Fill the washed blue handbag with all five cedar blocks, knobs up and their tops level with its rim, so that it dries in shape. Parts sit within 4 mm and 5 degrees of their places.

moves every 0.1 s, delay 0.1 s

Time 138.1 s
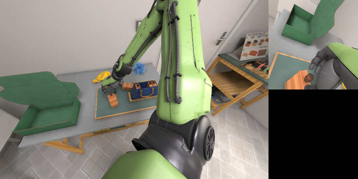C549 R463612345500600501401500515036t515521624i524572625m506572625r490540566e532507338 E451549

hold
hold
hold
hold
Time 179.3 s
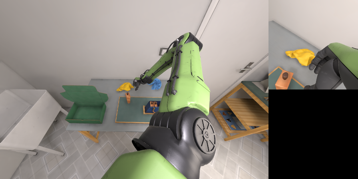C549 R501649389480598493475501597035t515521624i524572625m506571625r490540566e551540347 E451549

R473489500505483491500t499500500i500501500m500501500r500500501
R475488499505483492500t499496501r500499501
R477489498504483493500
R478489498504483493500
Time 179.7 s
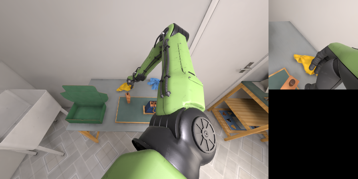C549 R491645389493600497452499587035t515522624i524572625m506572625r490540566e538534349 E451549

R480490499504483493500
R488493499502489495500
R496497499
hold
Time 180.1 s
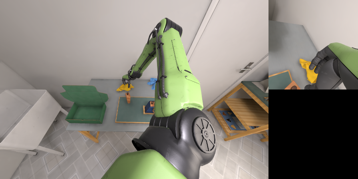C549 R486642389500600500438500578036t515521625i524572625m506572625r490540566e533532349 E451549

R501499500
hold
hold
hold
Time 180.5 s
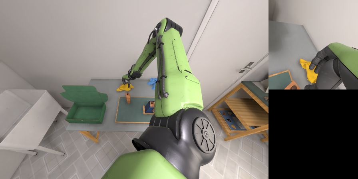C549 R486642389500600500438500579036t515521625i524572625m506572625r490540566e533531349 E451549

R499499500
hold
hold
hold
R500502500
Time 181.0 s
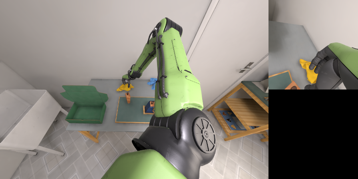C549 R486642389500600500438500579036t515521625i524572625m506572625r490540566e533531349 E451549

R500507500e501507500
R500514500e502515500
R500522500e499521500
R500528500e494524501
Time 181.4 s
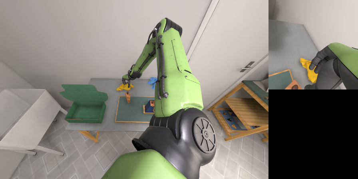C549 R486642389500600500438500579036t515521625i524572625m506572625r490540566e533532349 E451549

R499529500e494525501
R499526500e497524500
R500524500e499523500
R500523500e501523500
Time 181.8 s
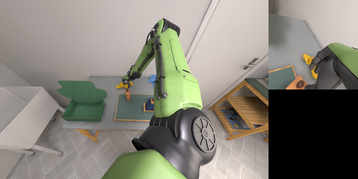C549 R486643389501600499439501579036t515521625i524572625m506572625r490540566e531532349 E451549

R500523500e500523500
R500523500e500523500
R500522500e502522500
R500517500e506520499
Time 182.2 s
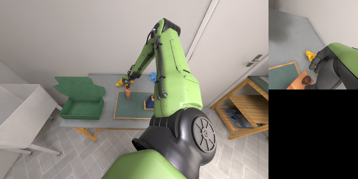C549 R486643389501600500439501579036t515521625i524572625m506572625r490540566e532532349 E451549

R500509500e505512499
Re502504500
R500499499501500500500
hold
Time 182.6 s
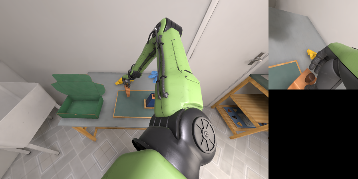C549 R486642389500600500438500579036t515521625i524572625m506572625r490540566e533531349 E451549

hold
Rt500502500i500499500m500499500
Rt500506500i500495500m500495500
hold
Rt500506500i500495500m500495500
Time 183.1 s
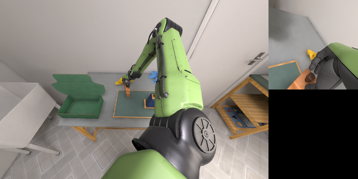C549 R486642389500600500438500579028t515526625i524569625m506568625r490540566e533532349 E451549

Rt500505500i500495500m500495500
Rt500505500i500495500m500495500
Rt500505500i500495500m500495500
Rt500505500i500495500m500495500
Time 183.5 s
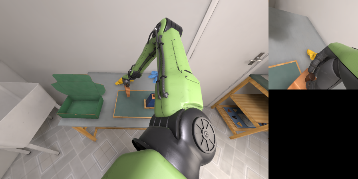C549 R486642389500600500438500579016t515532625i524563626m506562625r490540566e533532349 E451549

Rt500505500i500495500m500495500
Rt500500499i500498500m500495500
Ri500500499m500497500
Rt501509498i499496499m500498499r500500499
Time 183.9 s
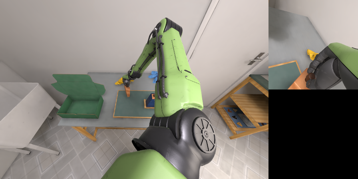C549 R486642389500600500438500579012t515532624i524560626m506557626r490540566e533532349 E451549

Rt502515496i499493498m500497498r500500497
hold
Rm499496498r500500497
Rt501511497i498492498r500500497
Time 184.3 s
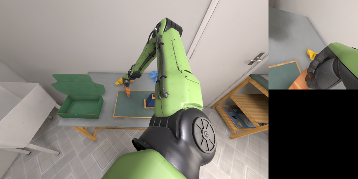C549 R486642389500600500438500579009t515535624i525560626m506557625r490540563e533532349 E451549

Rr500500497
Rt502511497i498491497r500500497
hold
Rt502512496r500501497
Rt502513496
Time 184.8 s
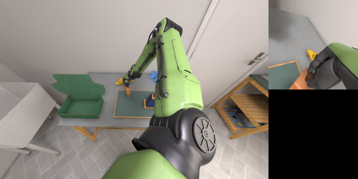C549 R486642389500600500438500579008t514535624i524560626m506556625r490540559e533532349 E451549

hold
Ri498491497r500501499
hold
Rt503514496r500501499
Rr500501499
R500501500t503514495i498490496m500497498
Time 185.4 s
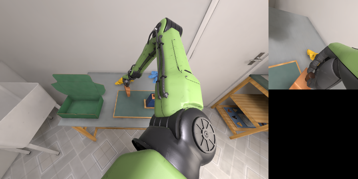C549 R486642389500600500438500579008t514536624i524560626m506556625r490543556e533532349 E451549

hold
Rt503514495m500496498
R500500500t503515495i497489496
R500496500
R500490500e501491500
R499483500e500483500
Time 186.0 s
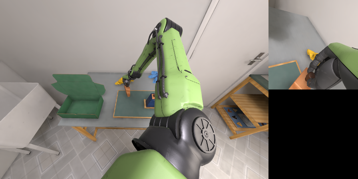C549 R486642389500600500438500579008t514536624i524561626m506556624r490543556e533531349 E451549

R499477499e502479500
R500472499e506476499
R500471499e507475499
R500472499e504476499
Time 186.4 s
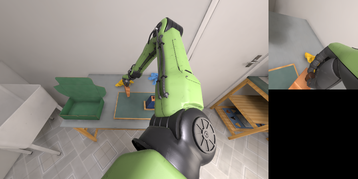C549 R486641389499600501438499578008t514536624i524561626m506556624r490543556e535530349 E451549

R500476499e501477500
R500476500e501477500
R500475500e502477500
R500475499e501477500
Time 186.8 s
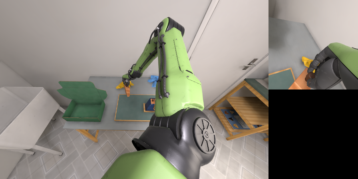C549 R486641389499600501438499578008t514536624i524561626m506556624r490543556e535530348 E451549

R501476499e500477500
R500476499e500477500
R500476500e500477500
R500476499e500477500
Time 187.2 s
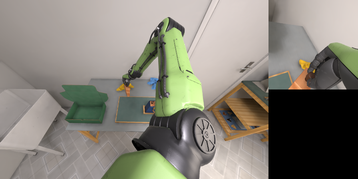C549 R486641389499600501438499578008t514536624i524561626m506556624r490543556e534530348 E451549

R500478499e498478500
R500483499e494480501
R500490500t502515495i498488496m501497499e495488501
hold
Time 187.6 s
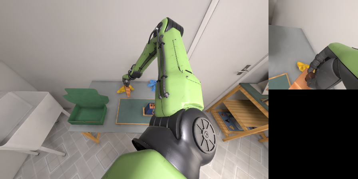C549 R486642389500600500438500579008t514536624i524561626m506556624r490543556e533531349 E451549

hold
hold
hold
hold
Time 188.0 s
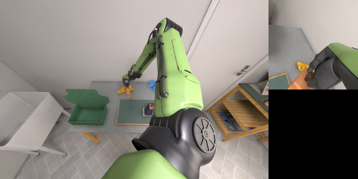C549 R486642389500600500438500579008t514536624i525561626m506557625r490543556e533532349 E451549

B500500497
B500500487
B500500471
R502500500 B500500454
